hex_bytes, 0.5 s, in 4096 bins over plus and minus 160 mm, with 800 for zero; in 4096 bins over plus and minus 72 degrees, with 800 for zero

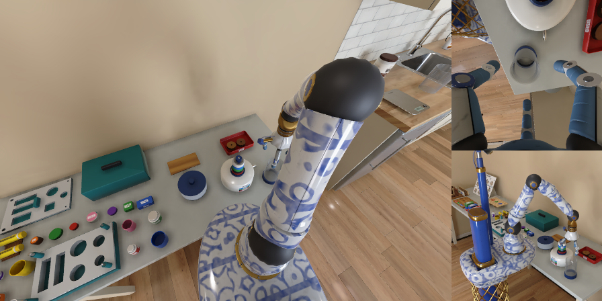R 222 623 450, 0 100 0, 30 0 95, 100, tips 0 -58 147, 50 29 147, -50 29 147. Base. Head -17 53. Camera 829, 0 80 61, 100 0 0

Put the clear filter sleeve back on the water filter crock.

7448329807FA80F5D44BD800800800800800800800800800800800800800800
